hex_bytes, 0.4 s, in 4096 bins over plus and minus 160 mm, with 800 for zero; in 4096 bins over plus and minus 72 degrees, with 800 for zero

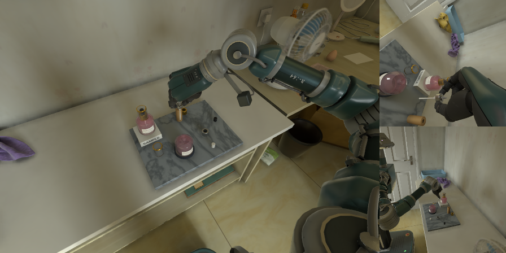R -29 362 385, -21 90 39, -91 -4 -40, 4, tips 15 35 124, 16 63 125, 6 44 65, -10 41 58, -22 41 52. Camera 541, 0 77 64, 100 0 0

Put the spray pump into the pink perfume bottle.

A5C8BC74F7A6811758FFF80080080080080080080180D7EF8008008007FB80D7F2
